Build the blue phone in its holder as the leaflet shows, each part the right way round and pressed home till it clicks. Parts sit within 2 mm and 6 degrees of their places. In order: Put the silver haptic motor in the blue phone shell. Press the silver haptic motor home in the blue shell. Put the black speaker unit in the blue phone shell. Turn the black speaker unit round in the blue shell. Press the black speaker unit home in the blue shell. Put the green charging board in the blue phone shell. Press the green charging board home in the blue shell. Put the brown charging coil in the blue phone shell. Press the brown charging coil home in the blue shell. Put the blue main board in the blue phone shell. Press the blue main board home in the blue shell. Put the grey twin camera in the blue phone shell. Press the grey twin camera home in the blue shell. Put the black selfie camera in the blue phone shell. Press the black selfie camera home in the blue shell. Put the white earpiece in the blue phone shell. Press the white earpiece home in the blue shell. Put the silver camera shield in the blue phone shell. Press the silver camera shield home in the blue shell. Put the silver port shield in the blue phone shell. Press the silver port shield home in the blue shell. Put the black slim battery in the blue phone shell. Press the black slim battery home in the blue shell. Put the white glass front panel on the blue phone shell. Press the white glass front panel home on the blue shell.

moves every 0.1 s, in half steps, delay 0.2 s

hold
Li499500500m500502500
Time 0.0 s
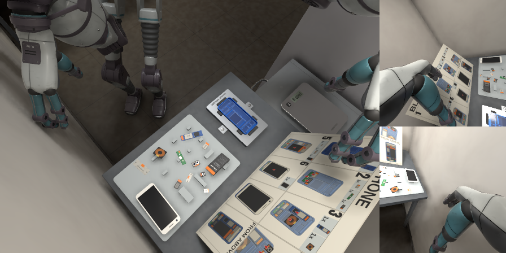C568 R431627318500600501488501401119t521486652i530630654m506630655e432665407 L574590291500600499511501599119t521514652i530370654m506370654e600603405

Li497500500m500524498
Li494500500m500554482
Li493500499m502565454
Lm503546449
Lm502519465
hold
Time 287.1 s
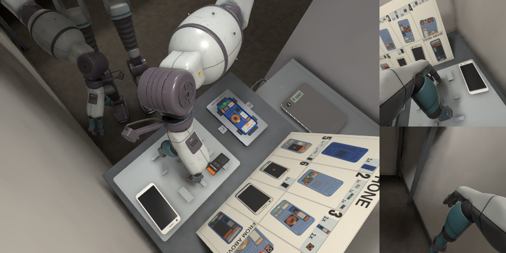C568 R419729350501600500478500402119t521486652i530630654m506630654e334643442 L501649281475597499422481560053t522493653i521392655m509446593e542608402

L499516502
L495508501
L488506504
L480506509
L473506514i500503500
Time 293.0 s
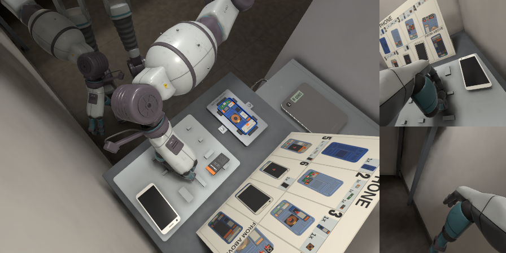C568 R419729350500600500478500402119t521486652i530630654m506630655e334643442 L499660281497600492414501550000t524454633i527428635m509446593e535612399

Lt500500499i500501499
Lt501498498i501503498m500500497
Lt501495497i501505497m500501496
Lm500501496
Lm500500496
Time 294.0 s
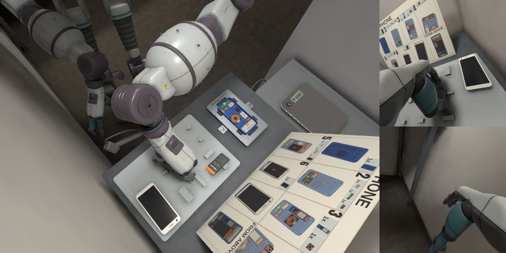C568 R419729350501600500478500402119t521486652i530630654m506630654e334643442 L499660281497600492414501550000t524454633i527429635m509446585e535612399

Lm500500496
hold
Lm500499498
hold
hold
L499498502e504494498
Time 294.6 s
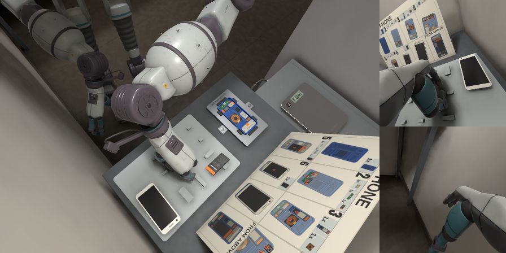C568 R419729350501600500478500402119t521486652i530630654m506630654e334643442 L499660281497600492414501551000t524454633i527429635m509445579e535612399

L499492502e507492497
L502478501
L502468504500506500500
L511464513500524500500
L518472525502544501500
L527484533501560503500e582460565
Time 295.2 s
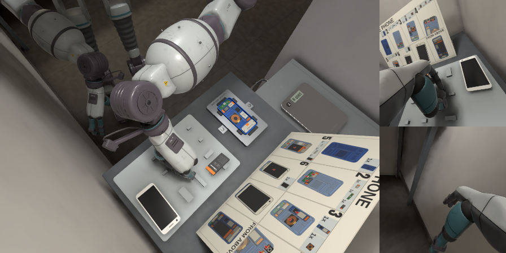C568 R419729350501600500478500402119t521486652i530630654m506630654e334643442 L499655281496600492415501553000t524454633i527429635m509445579e539610400

L530494536501566503500e586454575
L530502539501568503500e581450579
L527502537500570504500e574448575
L527500537500570504500e568444569
L529502538500570504500e562442560
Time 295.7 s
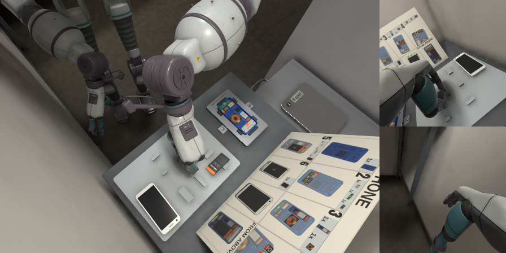C568 R419729350501600500478500402119t521486652i530630654m506630654e334643442 L505652290494600496453501588000t524454633i527429635m509445579e558599416

L530498536500570504500e555438552
L531500537500570504500e548436540
L530500536500570504500
L530502536501568503500
L528500535501568503500
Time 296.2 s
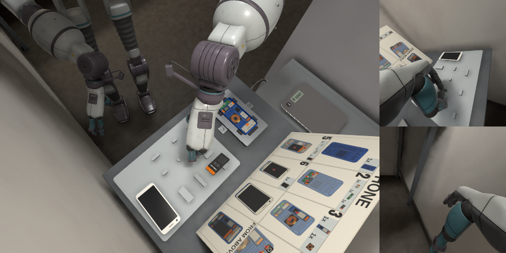C568 R419729350501600500478500402119t521486652i530630654m506630654e334643442 L512652299493600501512500599000t524454633i527429635m509445579e571584428

L526498534500566504500
L528500535501568505500
L528500535502568504500
L526500534502570504500
L526500534502570501500
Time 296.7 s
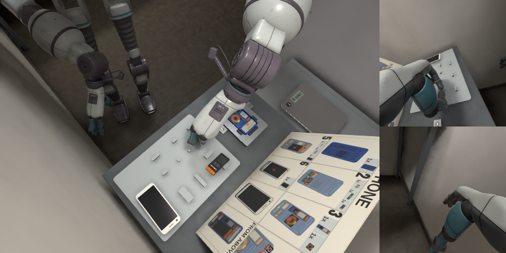C568 R419729350501600500478500402119t521486652i530630654m506630654e334643442 L519652308494600504565501576000t524454633i527429635m509445579e575577429

L525502536502570501500
L525500536502570501500e491496464
L527500537503570502500
L526498534503570499500
L525502536504568500500
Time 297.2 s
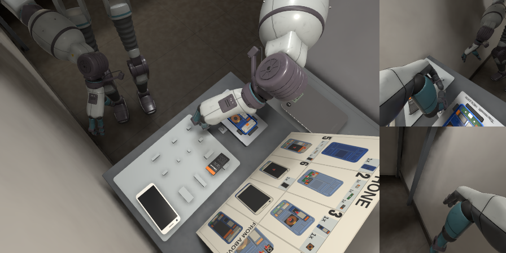C568 R419729350500600500478500402119t521486652i530630654m506630654e334643442 L526652318497600506596501527000t524454633i527429635m509445579e573577423

L525500536503568499500
L527500537503570499500e492490463
L527502537503570499500e494486466
L524500533503566499500
L521502531504558498500
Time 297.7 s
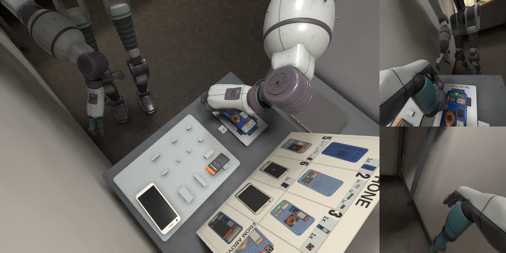C568 R419729350500600500478500402119t521486652i530630654m506630655e334643442 L533652327502600507595501468000t524454633i527429635m509445579e571576416

L516502524504546498500
L512502519503532499500
L506502510503518499500
hold
hold
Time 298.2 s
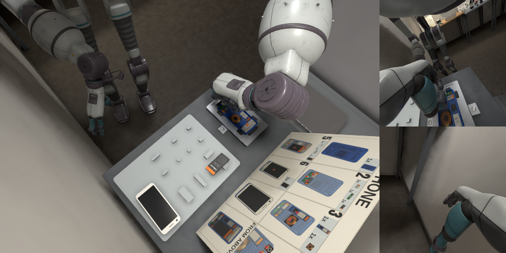C568 R419729350501600500478500402119t521486652i530630654m506630654e334643442 L537653333504600506575501433000t524454633i527429635m509445579e571575413

hold
L500500500
hold
hold
L500506500
L500510500
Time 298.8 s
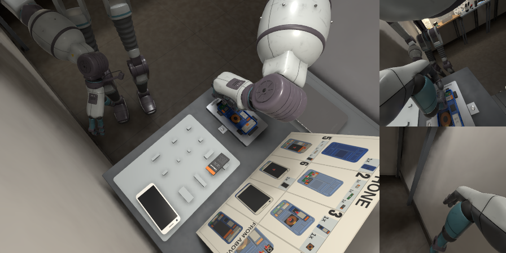C568 R419729350501600500478500402119t521486652i530630654m506630655e334643442 L537653333505600507574501432000t524454633i527429635m509445579e570575412

L500514500500502500500
L500514500
L500512500
L500508500
hold
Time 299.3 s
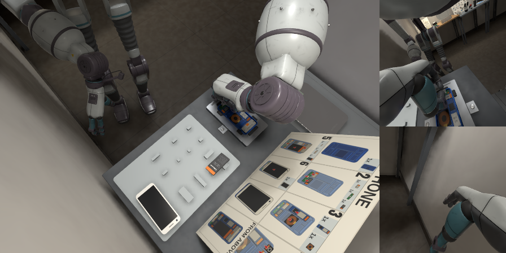C568 R419729350501600500478500402119t521486652i530630654m506630655e334643442 L537656333505600507573501432000t524454633i527429635m509445579e570576412

hold
hold
Lt501497499i501503499
Lt500499500i500501500
Lt500501500i500499500
hold
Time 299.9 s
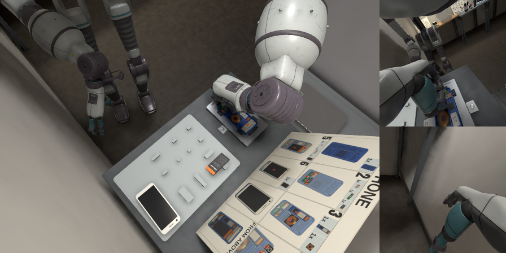C568 R419729350501600500478500402119t521486652i530630654m506630655e334643442 L537656333505600507573501432000t524454633i527429635m509445579e570576412

Lt500501500
Lt500501500i500499500m500501506
Lt500501500m500500507
Lt500502500i499498500m500500508
Lt500505500i499495500m500500507
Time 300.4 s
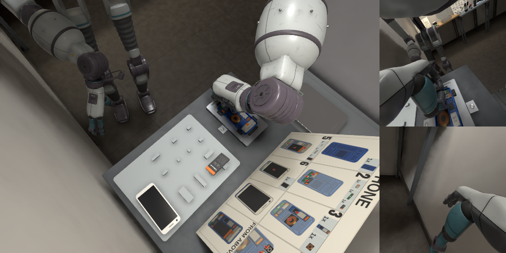C568 R419729350501600500478500402119t521486652i530630654m506630655e334643442 L537656333505600507573501432000t524456633i527428635m509446584e570576412

L500498500t500508500i499492500m500500506
L500492500t500511502i499490500m500500503
L500486500t501511502i499490500m500500502
L500478500t500511501i498489500
L500472500498500499500t500511502i498489503
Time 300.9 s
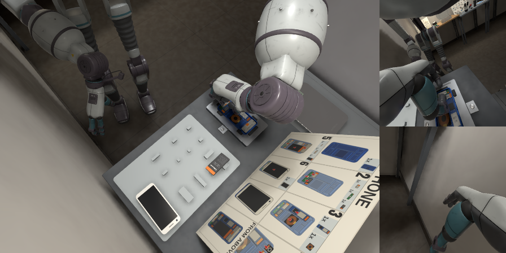C568 R419729350501600500478500402119t521486652i530630654m506630654e334643442 L537655333505600507573501432016t524468634i526416635m509446592e570576412

L506466494496500500500t498511508i497490509e510480503
L513468487492500498500t496510513i497491513e511478504
L523476477488500497500t498509514i498492515e509480505
L526488471483500497500t500510510i499495509
L529492471483500497500t502507505i500494504
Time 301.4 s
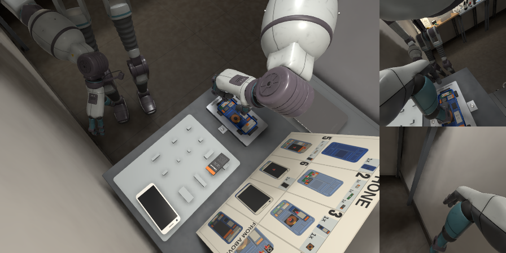C568 R419729350501600500478500402119t521486652i530630654m506630655e334643442 L540648331507600501573496432042t521485648i521398650m509446593e572572413

L527496474488500497500t502504502
L521498477492500498500
L516496481t501501500
L509500489t498501500
L505500496498500499500
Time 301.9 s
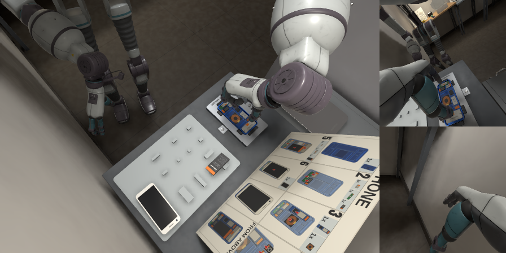C568 R419729350501600500478500402119t521486652i530630654m506630654e334643442 L546646324509599492573488432052t523492653i521393654m509446593e572570413

hold
hold
hold
hold
L501508498
L501514498
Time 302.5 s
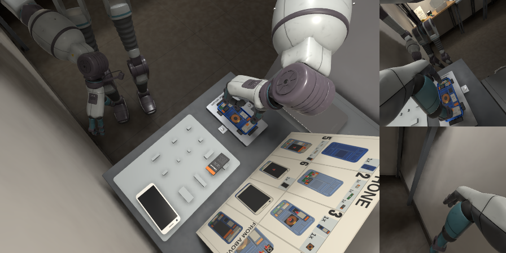C568 R419729350501600500478500402119t521486652i530630654m506630654e334643442 L546646323509599491573487433053t522493653i521393654m509446593e572570413

L503516499
L503512499
L501512498
L500514500
L500514500
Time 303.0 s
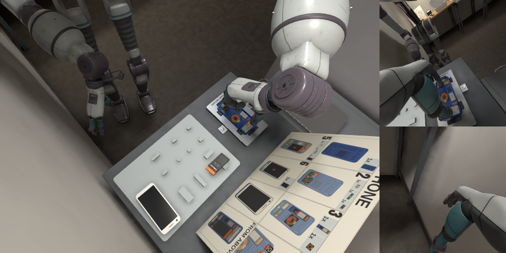C568 R419729350501600500478500402119t521486652i530630654m506630654e334643442 L547649323509599491573488433053t522493653i521393654m509446593e572571412

L502516501
L503520499i500499501
L503522499
Li500498501
hold
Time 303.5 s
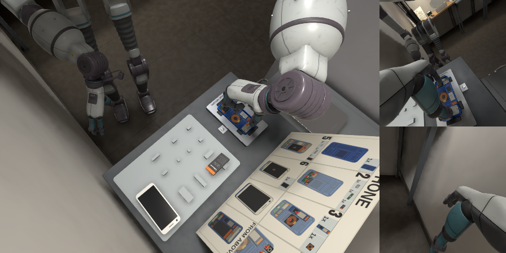C568 R419729350501600500478500402119t521486652i530630654m506630654e334642442 L547650323508599492573489432053t521493653i521393654m509446593e571572411

L503522499
Li500497500
L501520498496500495500
L501510498t500497500i500501500
L501490498t500495498i500505495
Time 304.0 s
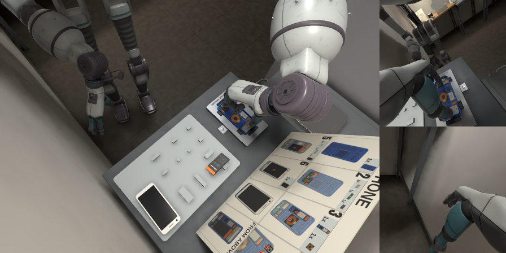C568 R419729350501600500478500402119t521486652i530630654m506630655e334642443 L547651323507600494573491432052t521493653i521393655m509446593e570573411

L491476480t500491493i501509490e504484493
L475466448495498492500t502489485i503510485
L454476417495498492500t503490482i503509485
L443498396497500493500t502493487i502508491
L439512387497500493500t500493494i500503496
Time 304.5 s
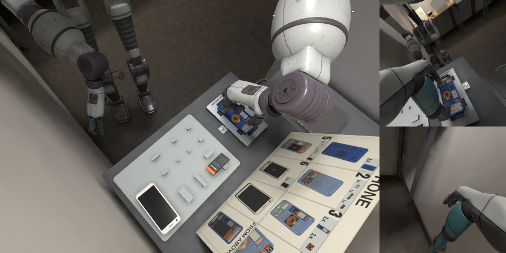C568 R419729350500600500478500402119t521486652i530630654m506630655e334643442 L544646316510599492573487433034t523480642i524405641m509446593e568571404

L439514384497500493500t499496499i500503500e427502391
L440514390495500492500t500498500i501504500
L446510400495500492500
L455510419496498495500t500498500i500502500
L469508439t500499500
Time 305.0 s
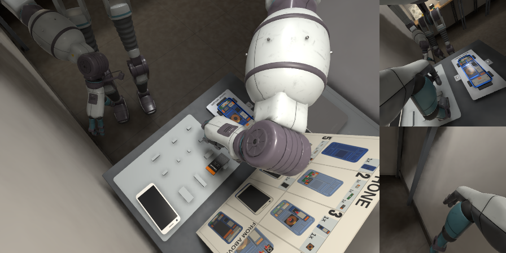C568 R419729350500600500478500402119t521486652i530630654m506630654e334643442 L529648289514598490572482433022t524472633i525413635m509446593e549572378

L482506464497500498500t500497499i500503499m500500498
L493504484t500498500i500501500m500499500
L499502497t500499500i500501500
Lt500499500i500499500m500500501
Li500499500
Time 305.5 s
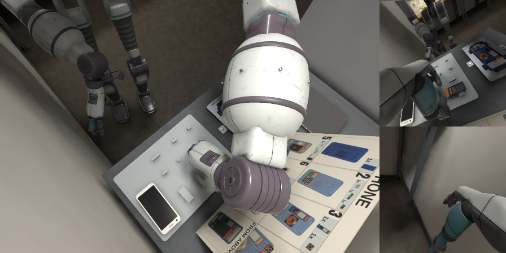C568 R419729350501600500478500402119t521486652i530630654m506630654e334643442 L523649278516598488572480434018t524470633i525416635m509445592e541572370

hold
hold
hold
L503516507502500497500
L507530511506500494500
